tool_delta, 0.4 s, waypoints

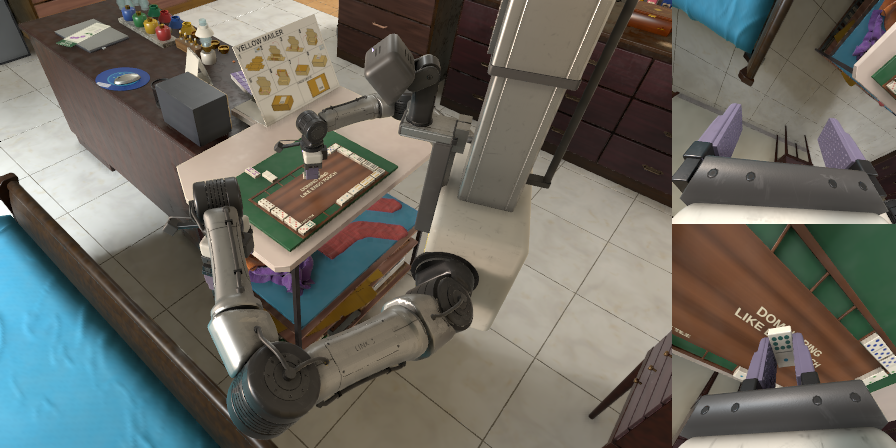R -46 944 1141, -1 100 0, -18 0 98, 23. L -179 707 565, 0 100 0, 32 0 95, 94. Base. Camera 1010, 2 72 70, 100 -3 0

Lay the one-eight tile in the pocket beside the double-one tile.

R461399510501499438495 L500500500 B500500500
